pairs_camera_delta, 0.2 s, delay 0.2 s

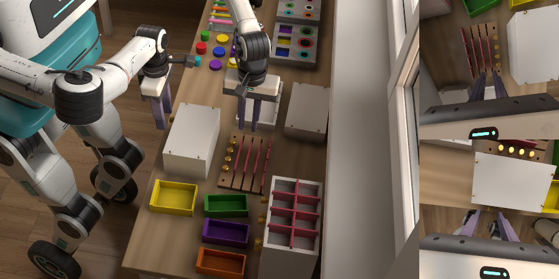R -121 -60 1384, 5 66 75, -21 74 -63, 49. L 99 -38 1349, 0 65 76, -97 -17 15, 22. Base. Camera 1090, 0 -65 -76

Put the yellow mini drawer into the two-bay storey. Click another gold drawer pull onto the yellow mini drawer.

R: position x=-33 y=+46 z=-47 rotation rx=+0.0 ry=-1.1 rz=-0.8 grip=+40 | L: position x=-39 y=+16 z=+10 rotation rx=+0.0 ry=-0.2 rz=+0.1 | base forward=+0 left=+0 turn_left=+0.0
